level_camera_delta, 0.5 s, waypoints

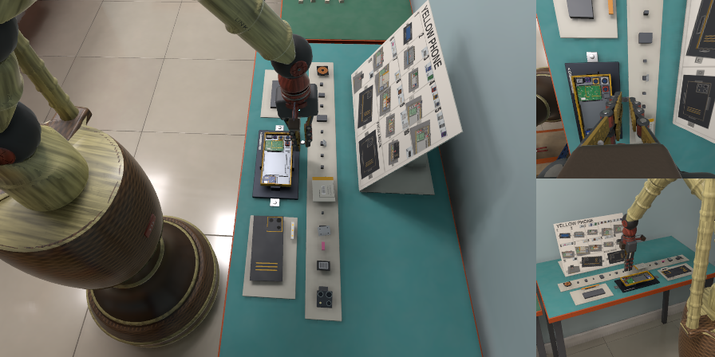R 64 761 555, 13 99 -1, 99 -13 -5, 13. Base. Camera 835, -3 86 50, 100 3 0

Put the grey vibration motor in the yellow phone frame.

R459513502499501491495 B500500500
